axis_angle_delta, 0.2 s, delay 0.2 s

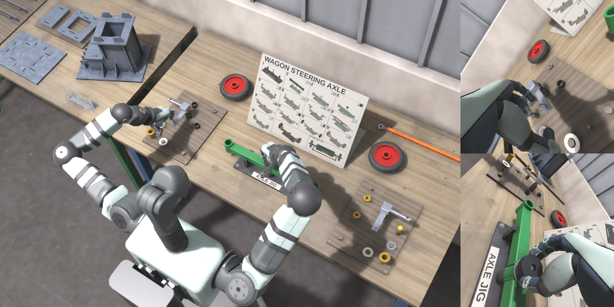R 520 -3 104, 0 1 -100, 50 87 1, 35, tips 11 18 104, 22 63 106, 6 67 106, -9 36 47. L 452 401 123, -1 0 -100, -100 -1 1, 33, tips 13 -8 92, 13 -70 93, 5 -37 62, -8 -34 55. Base. Camera -227 -553 1743, 37 36 -86, 55 -83 -11

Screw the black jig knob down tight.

right position: 0.3 -0.3 0.1; rotation: -0.27 -0.58 -0.77 0.7; gripper: 3.8; thumb: 0.0 -0.4 0.0; index: 0.0 0.3 0.0; middle: -0.1 0.3 0.0; ring: 0.0 0.0 0.0
left position: 0.0 -0.1 0.0; gripper: 3.3; thumb: 0.0 0.0 0.0; index: 0.0 0.0 0.0; middle: 0.0 0.0 0.0; ring: 0.0 0.0 0.0
base: 0.0 0.0 0.0
